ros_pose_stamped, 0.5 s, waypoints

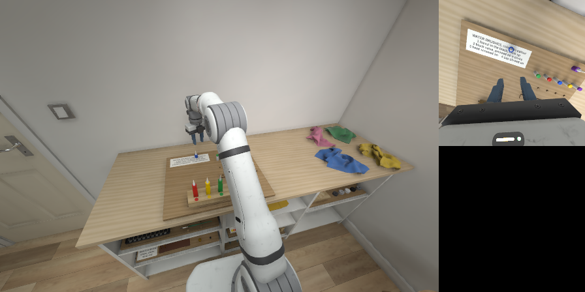R 694 114 188, 0 0 -100, 43 -90 0, 36. Base. Camera 8 133 679, 77 -16 -62, -20 -98 0
pose: {position: {x: 0.6936, y: 0.1145, z: 0.1877}, orientation: {x: 0.976, y: 0.219, z: 0.000, w: 0.002}}
gripper: {position: 0.0358}
base: {forward: 0.0000, left: 0.0000, turn_left: 0.000}

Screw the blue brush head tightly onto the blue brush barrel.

pose: {position: {x: 0.7475, y: 0.1378, z: 0.0940}, orientation: {x: 0.890, y: 0.456, z: 0.004, w: 0.006}}
base: {forward: 0.0002, left: 0.0000, turn_left: 0.000}
